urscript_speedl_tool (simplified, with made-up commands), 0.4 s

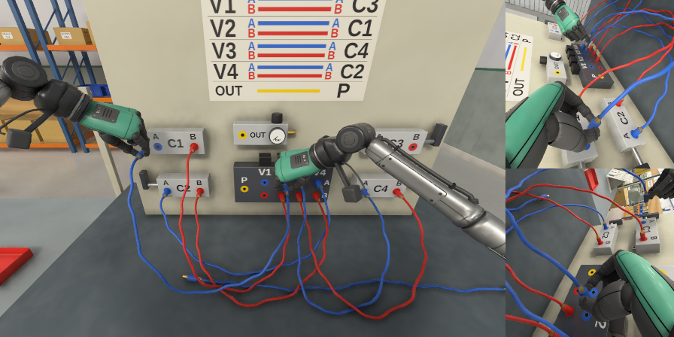R 88 301 468, 1 84 55, -100 1 2, 1, tips 15 35 124, 16 58 126, 7 45 63, -10 44 56, -22 42 51. L -272 202 473, -1 83 55, -100 0 -2, 1, tips 14 -36 124, 16 -59 125, 7 -45 62, -10 -43 55, -22 -42 50. Base. Head 0 22. Camera 505, 0 46 89, 100 0 0

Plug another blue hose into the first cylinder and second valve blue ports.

right: speedl(in_tool([-0.050, -0.001, 0.122, 0.00, 0.00, 0.00]), a=5)
right: rq_move(255)
right: set_thumb([0.005, 0.020, -0.017])
right: set_index([0.006, -0.018, -0.018])
right: set_middle([0.000, 0.000, 0.000])
right: set_ring([0.000, 0.000, 0.000])
right: set_little([0.000, 0.000, 0.000])
left: speedl(in_tool([-0.063, -0.005, 0.085, 0.01, 0.00, 0.01]), a=5)
left: rq_move(255)
left: set_thumb([0.004, -0.020, -0.016])
left: set_index([0.004, 0.019, -0.017])
left: set_middle([0.000, 0.000, 0.000])
left: set_ring([0.000, 0.000, 0.000])
left: set_little([0.000, 0.000, 0.000])
set_base([0.000, 0.000, 0.000])
set_head([0.00, 0.00])
